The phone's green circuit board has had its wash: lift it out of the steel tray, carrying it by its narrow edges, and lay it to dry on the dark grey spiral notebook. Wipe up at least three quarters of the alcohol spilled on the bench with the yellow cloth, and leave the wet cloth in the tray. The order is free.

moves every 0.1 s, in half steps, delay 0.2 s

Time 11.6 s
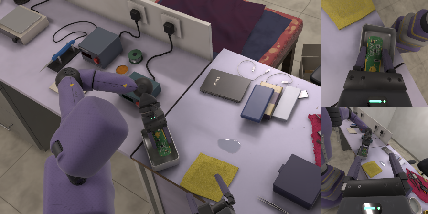C551 R495717362469507595585458531068e475755300 L465774431523571433405500468038e398730462

L559476557500466500500
L557484557500464498500
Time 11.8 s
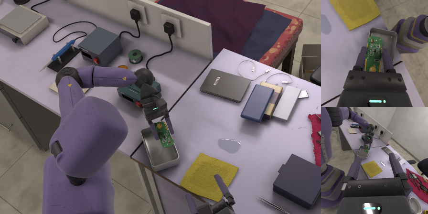C551 R495717362469507595585458531068e475755300 L470769436529571435409499458038e401729462

L553488554500464498500
L550492551502462500500
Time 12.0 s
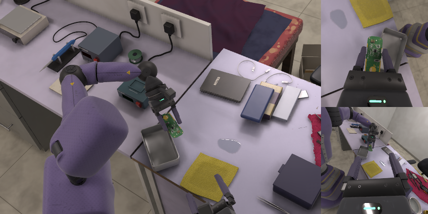C551 R495717362469507595585458531068e475755300 L477768443537570439415499447038e404728463

L548494551502462500500
L546496549500464500500
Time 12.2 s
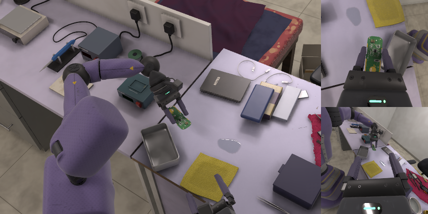C551 R495717362469507595585458531068e475755300 L483767449545570445424499435038e406727464

L546496549500464500500
L546498549502462500500
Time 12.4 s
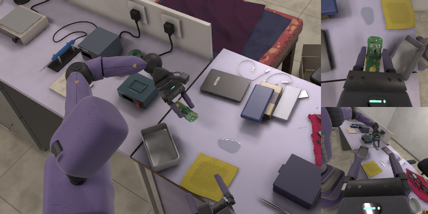C551 R495717362469507595585458531068e475755300 L488767454552570452433499426038e408727464

L546498549502462500500
L543498548502464498500
